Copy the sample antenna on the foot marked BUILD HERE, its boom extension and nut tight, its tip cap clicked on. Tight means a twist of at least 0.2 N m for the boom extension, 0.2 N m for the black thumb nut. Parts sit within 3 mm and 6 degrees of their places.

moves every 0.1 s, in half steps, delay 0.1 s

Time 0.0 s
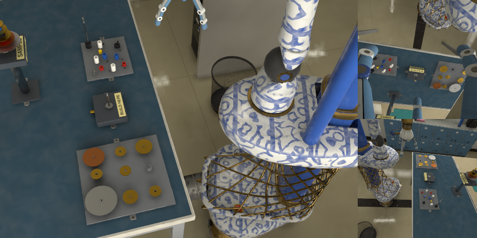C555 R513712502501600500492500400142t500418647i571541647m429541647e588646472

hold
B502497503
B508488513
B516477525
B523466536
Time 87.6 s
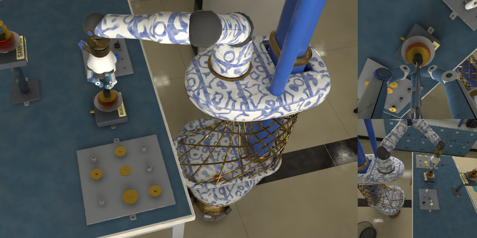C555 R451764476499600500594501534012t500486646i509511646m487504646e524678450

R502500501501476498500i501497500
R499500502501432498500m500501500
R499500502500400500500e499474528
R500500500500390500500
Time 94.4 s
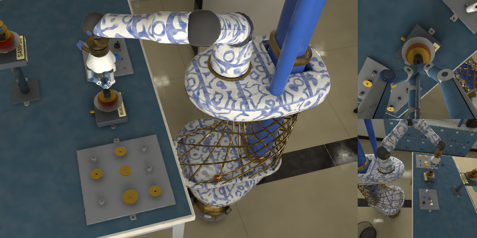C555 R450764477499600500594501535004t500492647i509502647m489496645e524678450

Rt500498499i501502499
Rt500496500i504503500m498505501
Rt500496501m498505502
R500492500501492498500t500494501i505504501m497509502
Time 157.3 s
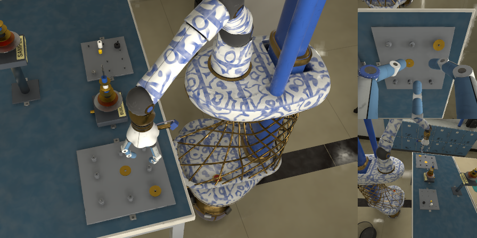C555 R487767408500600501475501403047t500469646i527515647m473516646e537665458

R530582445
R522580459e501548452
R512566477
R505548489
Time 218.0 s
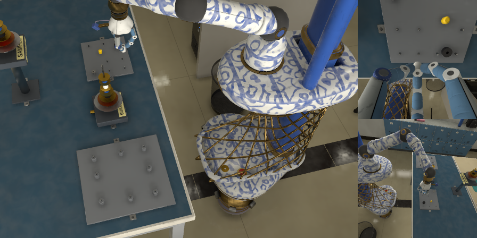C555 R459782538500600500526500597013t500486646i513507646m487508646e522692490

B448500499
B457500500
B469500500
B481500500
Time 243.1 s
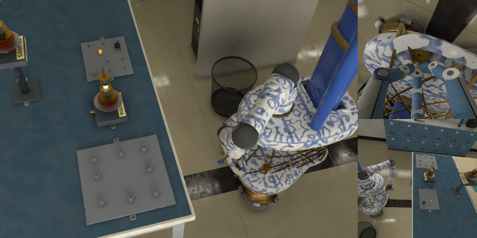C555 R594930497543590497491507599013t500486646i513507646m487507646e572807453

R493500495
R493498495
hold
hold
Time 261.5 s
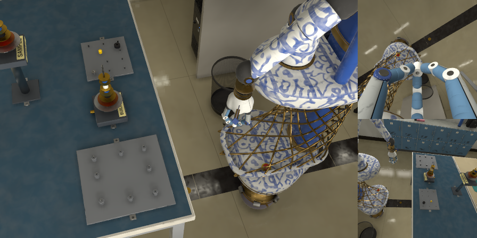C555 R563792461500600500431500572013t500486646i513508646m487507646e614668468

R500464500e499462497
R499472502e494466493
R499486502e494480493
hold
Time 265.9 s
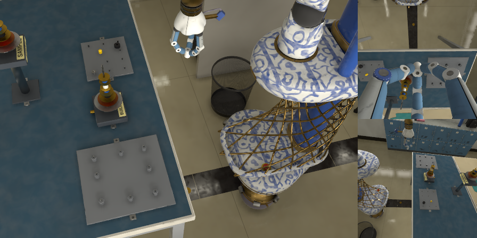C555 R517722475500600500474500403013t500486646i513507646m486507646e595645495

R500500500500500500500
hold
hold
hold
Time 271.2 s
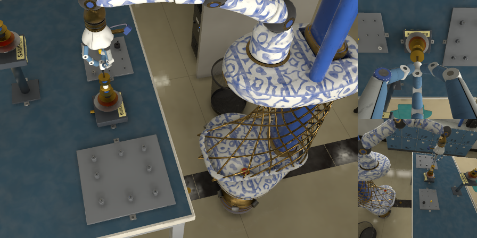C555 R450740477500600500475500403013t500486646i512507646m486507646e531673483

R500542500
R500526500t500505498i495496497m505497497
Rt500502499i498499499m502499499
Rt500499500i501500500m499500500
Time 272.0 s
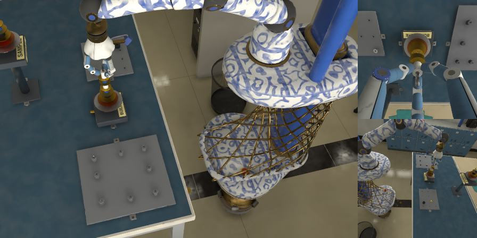C555 R450749477500600500475500403017t500484647i514508646m485508646e531675482

Rt500497500i502501500m498501500
R500496500t500497500i502501500
R500480500
R500462500
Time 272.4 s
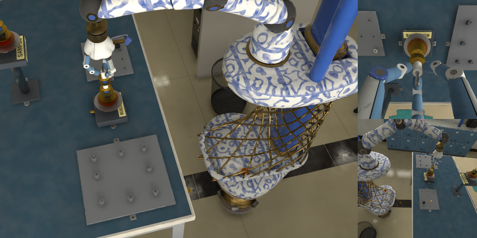C555 R450749477500600500475500403022t500481647i517509646m483509646e531675482

R500442500
R503432499i500501500
R518446494
R537468485e535470484
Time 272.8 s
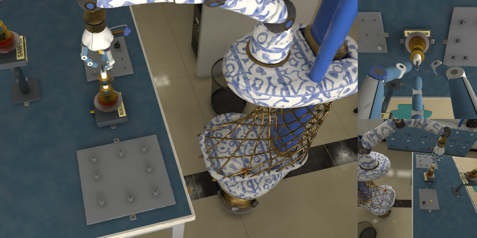C555 R450738477500600500475500403024t500480647i517510646m483510646e532672484

R562482472
R585488464
R598496464501498498500
R603506463501494498500
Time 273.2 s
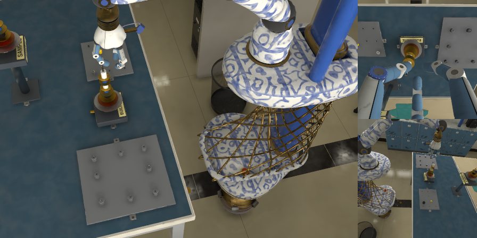C555 R463733471499600500475500403024t500480647i517510646m483510646e544662481

R601514463501492498500
R602518465501490498500
R602518465501490498500e573464512
R602518465501492498500e567468516
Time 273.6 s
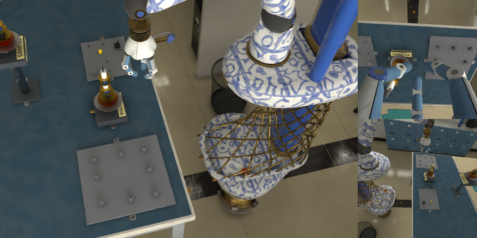C555 R485736463499600500480500402024t500480647i517510646m483510646e562651482

R598518468501492498500e558472523
R589516470501492498500e548478525
R566512478501494498500e533486519
R541508485499496497500
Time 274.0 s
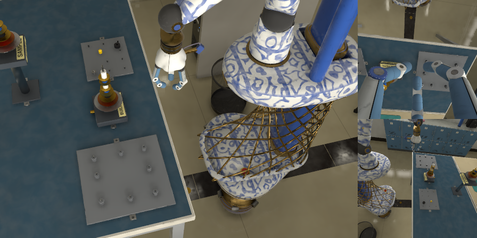C555 R507740456499600500487500401024t500480647i517510646m483510646e575645486

R521504492
hold
hold
hold
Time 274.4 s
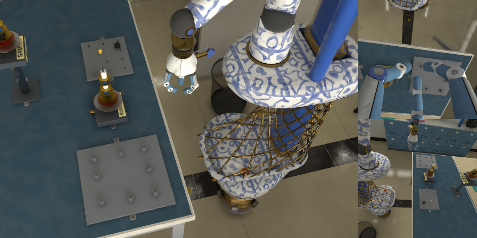C555 R512741454500600500488500401024t500480647i517510646m483510646e578644488

Rt500497501i503501501m497502501
Rt500482505i516509505m484509505
Rt500461505i535520505m465520505
Rt500451500i545526500m455526500
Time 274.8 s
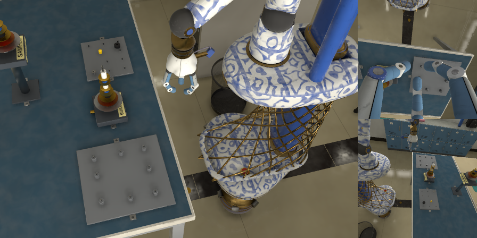C555 R512741454500600500489500401035t500474649i522513648m478512648e578644488

Rt500457495i538522495m462522495
hold
hold
hold
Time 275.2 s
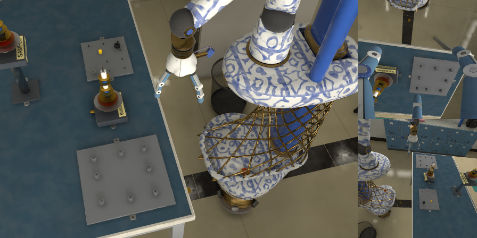C555 R512741454500600500489500401135t500423649i565538649m435537649e578644488

hold
Rm499501500
R504502500500504500500t500509500i495497500m505498500
R511508500500514500500t500513500i490494500m510494500
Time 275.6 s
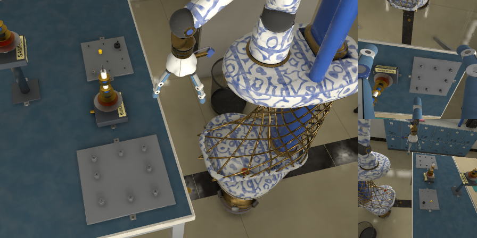C555 R512741454500600500489500401142t500417647i571541646m429541647e578644488

R520514498500530500500t500511500i490494500m510494500
R530522495500546500500t500508500i490494500m509495500
R539528495500556500500t500506500i490494500m509495500
R544530495500560500500t500505500i490494500m510495500
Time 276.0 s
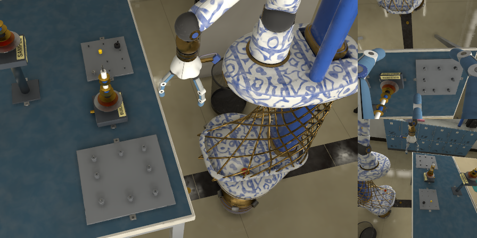C555 R517744454500600500467500405121t500431647i559534647m440534647e580643488

R544532495500562500500t500505500i490494500m509495500
R543536497500562500500t500506500i490494500m509494500e521502487
R540540498500562500500t500508500i490494500m510494500
R535544495500564500500t500508499i490494497m510494499
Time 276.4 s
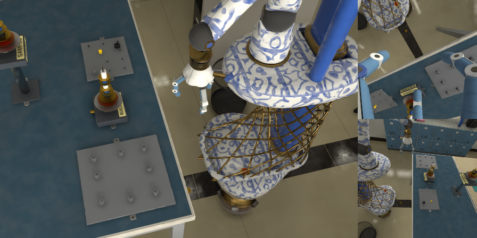C555 R526751453500600500429500430098t500439647i547527647m452528647e584643487

R528544497498564499500t500509499i490494493m510494495
R522544499498562499500t500508500i490494490m510494491
R519544502500562500500t500508500i493496491m511494487
R515544500500562500500t500511495i496498494m504498494e512520457
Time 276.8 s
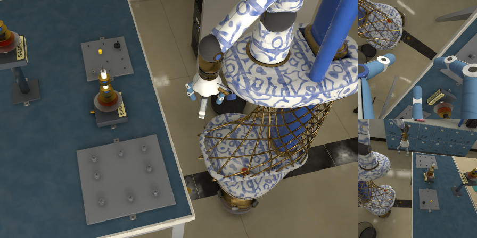C555 R532761452500600500404500471070t500450646i533519640m465520642e587645481

R511548500498562499500t500512491i497498496m504498495e509524454
R508552501498562499500t500511489
R506554502498562499500t500509494i497499498m503498498
R506556502500562500500t500504501i494497497m505497497
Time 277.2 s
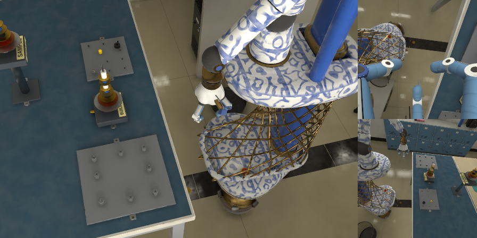C555 R535772452500600500402500519051t500464638i528516633m472516634e588650471

R506554502500560500500t500499501i500500499m500500499
R506552501499556502500t500501496i501501500
R506542501497546501500t500500498i499500500m501499500
R504528502498532499500t500501497i501501501m499501501
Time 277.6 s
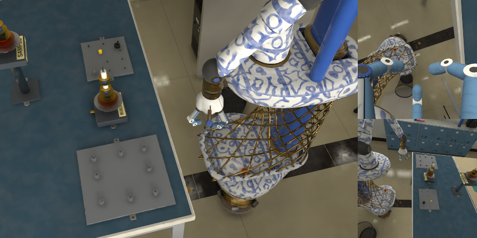C555 R537784452500600501420499560046t500467636i526515632m474515632e587658462

R502516501498518499500
R500506500t500501498i502501501
hold
hold
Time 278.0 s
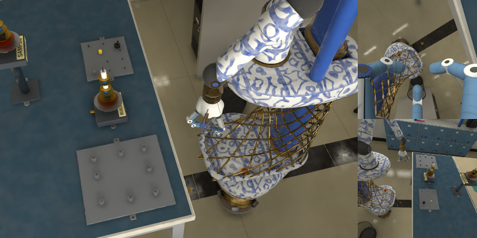C555 R537788452500600500431500573046t500468633i527516633m473516633e585660459

R500500500e507506494
R500506500e507510494
R500512500e503514499
R500518500e502520501
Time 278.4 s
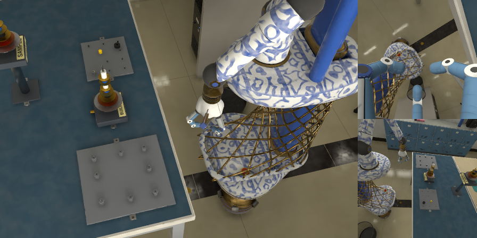C555 R537789453500600500431500572047t500469633i527516633m473516633e586661458

R500524500e502526501
R500530500e500532500
R500536500e500536500
R500542500e498542499
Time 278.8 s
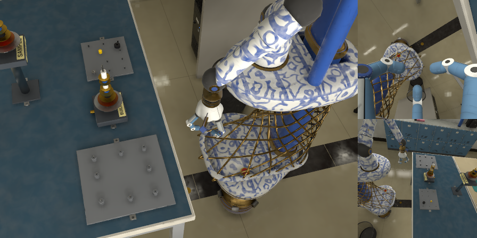C555 R537793453500600500431500572047t500469633i527516633m473516633e586667458

R500548500e494544498
R500548500e494544498
R499544502e498542499
R499542502e500542500
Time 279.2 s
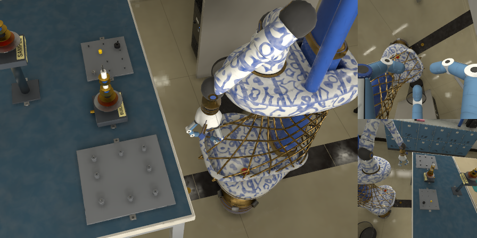C555 R537804452500600500431500572047t500469633i527516633m473516633e585676458

R500540500e500542500
R500540500e500540500
R500540500e500540500
R500542500e500540500
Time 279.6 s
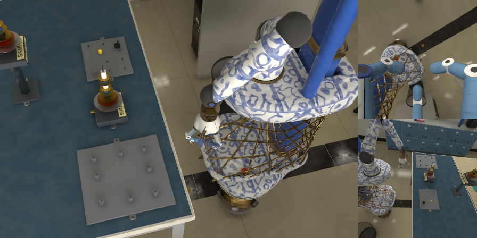C555 R537814453500600500431500572047t500469633i527516633m473516633e585685458

R500540500e502540501
R500540500e502542501
R500542500e500542500
R500542500e500542500
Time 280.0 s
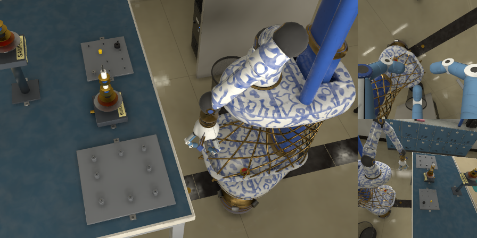C555 R537823453500600500431500572047t500469633i527516633m473516633e585695458

R500542500e500542500
R502540501e500542500
R500538500e500540500
R500538500e500540500
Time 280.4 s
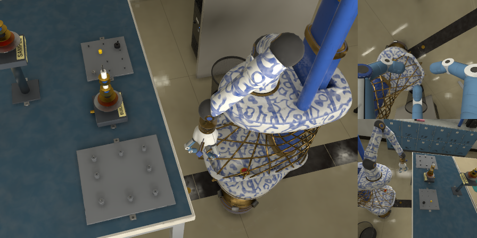C555 R537831453500600500431500572047t500469633i527516633m473516633e585704458

R500540500e500540500
R500540500e500540500
R499538502e499540502
R499542502e500542500
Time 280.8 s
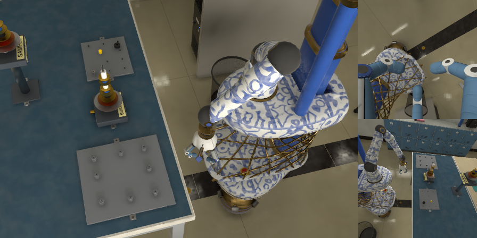C555 R537841452500600500431500572047t500469633i527516633m473516633e585713458

R500542500e500542500
R500542500e500542500
R500540500e500540500
R500538500e502538501
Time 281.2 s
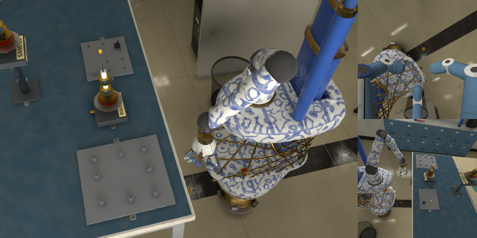C555 R537850453500600500431500572047t500469633i527516633m473516633e585722458

R500540500e500540500
R500542500e498542499
R500540500e500540500
R500538500e502540501
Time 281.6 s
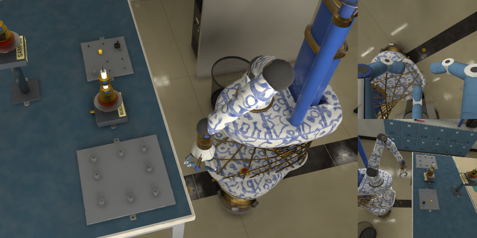C555 R537859453500600500431500572047t500469633i527516633m473516633e585731458

R500538500e502540501
R500542500e500540500
R500540500e500540500
R500538500e500540500
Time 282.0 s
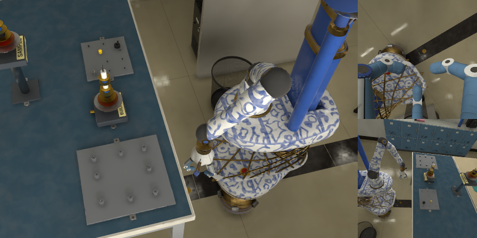C555 R537868453500600500431500572047t500469633i527516633m473516633e585740458

R500538500e500538500
R500538500e500538500
R500536500e502538501
R500538500e500540500
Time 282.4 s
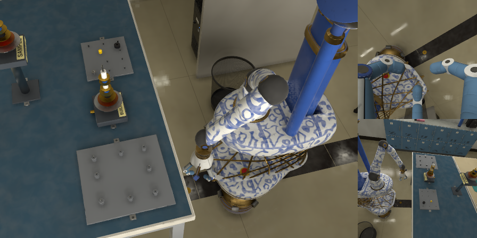C555 R537876453500600500431500572047t500469633i527516633m473516633e585748458

R500540500e500540500
R500536500e503538503
R500528500e508534508
R500520500e505526504
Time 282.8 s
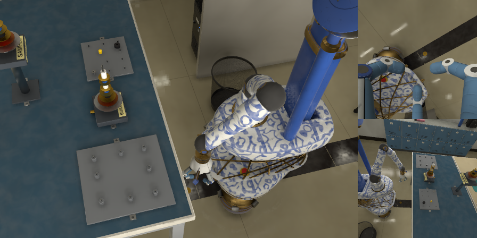C555 R537885452500600500431500572047t500469633i527516633m473516633e586757458

R500514500e502516501
R500508500e499508497
Re498504499
hold
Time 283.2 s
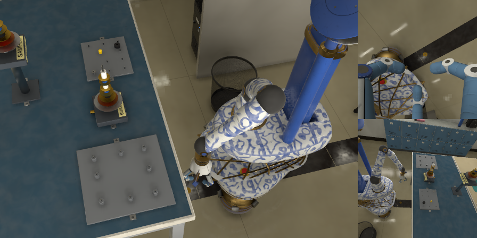C555 R537888452500600500431500572047t500469633i527516633m473516633e586761459

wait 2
R500504500
R500514500e501512498
R500526500e500528500
R500538500e500538500
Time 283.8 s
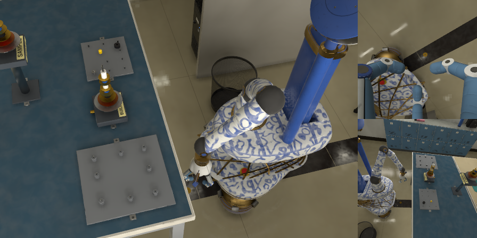C555 R537889452500600500431500572047t500469633i527516633m473516633e586762458

R500550500e495546496
R499552502e493548495
R499544502e496542498
R500540500e500540500
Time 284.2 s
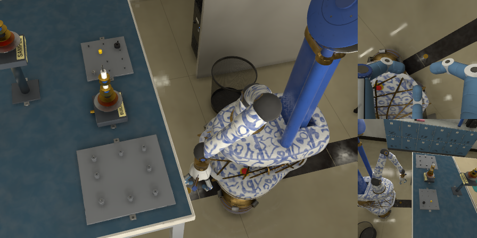C555 R537899453500600500431500572047t500469633i527516633m473516633e585771458

R500540500e500540500
R500540500e502540501
R500540500e501540503
R500542500e502542501
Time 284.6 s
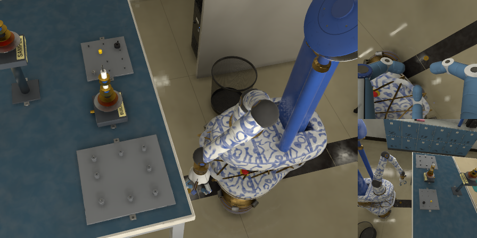C555 R537908453500600500431500572047t500469633i527516633m473516633e585780458

R500542500e500542500
R500538500e502540501
R500528500e507534505
R500516500e507522505
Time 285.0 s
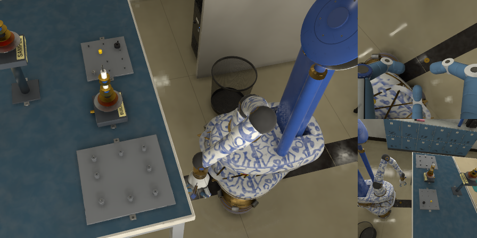C555 R537917453500600500431500572047t500469633i527516633m473516633e585789458

Re503508503
hold
hold
hold
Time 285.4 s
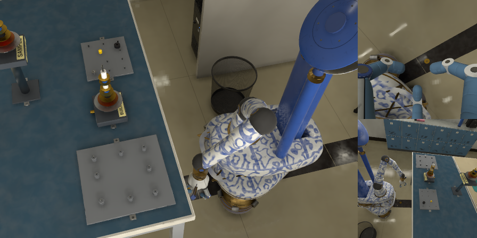C555 R537919453500600500431500572047t500469633i527516633m473516633e586792459

R499502502
R493510512
R483522525
R470538544
R462550558
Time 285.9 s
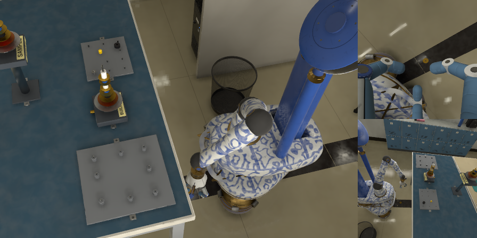C555 R534923456500600500431500572047t500469633i527516633m473516633e583793458

R456560566502500501500
R458566569
R465572568e396546510
R474580565e399556511
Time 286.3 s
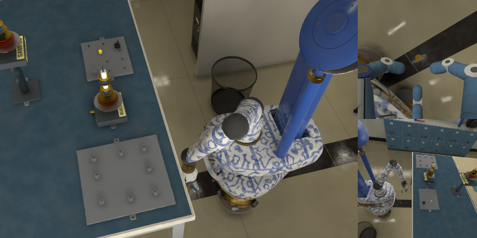C555 R527934469500600501431500572047t500469633i527516633m473516633e563800458

R486586557e413570506
R497590549e435586490
R505594544
R513596540
